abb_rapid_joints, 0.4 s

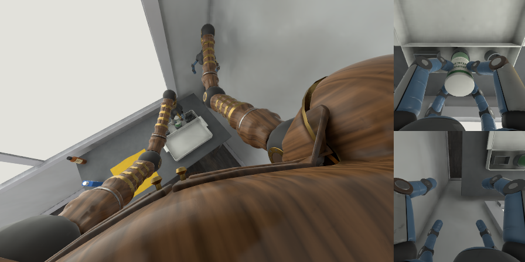R joints -1 48 24 60 -18 -104 -79, 837 -373 352, 0 0 -100, 50 86 0, 134, tips 0 -77 179, 77 0 179, 0 77 179, -77 0 179. L joints -25 25 -4 68 2 -92 -2, 655 -59 147, 1 -1 -100, -86 51 -1, 51, tips 0 35 177, 34 3 176, 0 -36 177, -36 3 177. Torso joints 666. Base. Camera 96 -24 1087, 38 -15 -91, -36 -93 0
T_ROB_R: MoveAbsJ [-1.5,48.2,23.5,59.6,-17.8,-104.4,-79.1], vmax, fine, tool0;
T_ROB_R: g_MoveTo 134.4;
T_ROB_R: Set_thumb [0.0,-77.3,178.6];
T_ROB_R: Set_index [76.6,0.0,179.0];
T_ROB_R: Set_middle [0.0,76.7,179.0];
T_ROB_R: Set_ring [-76.6,0.0,179.0];
T_ROB_L: MoveAbsJ [-24.7,24.7,-4.4,68.1,2.2,-91.7,-1.7], vmax, fine, tool0;
T_ROB_L: g_MoveTo 50.9;
T_ROB_L: Set_thumb [0.0,34.8,176.7];
T_ROB_L: Set_index [33.5,2.6,175.8];
T_ROB_L: Set_middle [0.0,-35.7,176.6];
T_ROB_L: Set_ring [-36.4,2.9,176.7];
Set_torso [665.7];
Set_base [0.0,0.0,0.0];

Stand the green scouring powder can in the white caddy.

T_ROB_R: g_MoveTo 134.7;
T_ROB_R: Set_thumb [0.0,-76.8,178.3];
T_ROB_R: Set_index [76.9,0.0,178.5];
T_ROB_R: Set_middle [0.0,77.0,178.5];
T_ROB_R: Set_ring [-77.0,0.0,178.5];
T_ROB_L: MoveAbsJ [-24.7,24.7,-4.4,66.8,2.2,-90.2,-1.7], vmax, fine, tool0;
T_ROB_L: g_MoveTo 36.2;
T_ROB_L: Set_thumb [0.0,12.6,164.8];
T_ROB_L: Set_index [1.6,4.9,157.8];
T_ROB_L: Set_middle [-3.0,-2.7,158.5];
T_ROB_L: Set_ring [-1.4,2.0,157.7];
Set_base [0.0,0.1,0.0];
